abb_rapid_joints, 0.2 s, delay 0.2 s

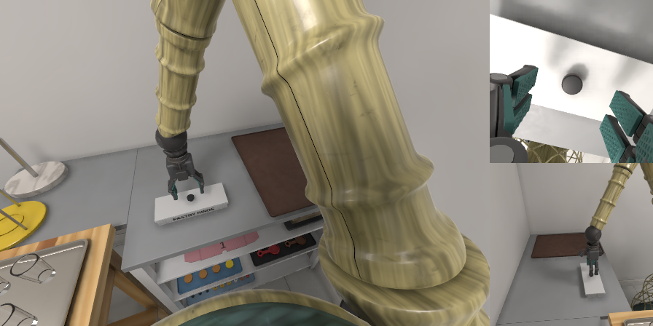R joints 145 -8 17 114 -7 -32 30, 637 -31 943, -3 -1 -100, -10 -100 1, 81. Torso joints 622. Base. Head -24 41. Camera 128 -35 1478, 69 -31 -66, -41 -91 0
MoveAbsJ [145.1,-7.8,17.3,114.4,-6.6,-32.0,29.9], vmax, fine, tool0;
g_MoveTo 81.5;
Set_torso [621.8];
Set_base [0.0,0.0,0.0];
Set_head [-23.9,41.0];

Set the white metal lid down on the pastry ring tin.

MoveAbsJ [154.9,-5.8,20.0,119.0,-5.1,-37.3,30.3], vmax, fine, tool0;
g_MoveTo 112.0;
Set_base [0.2,0.0,0.0];
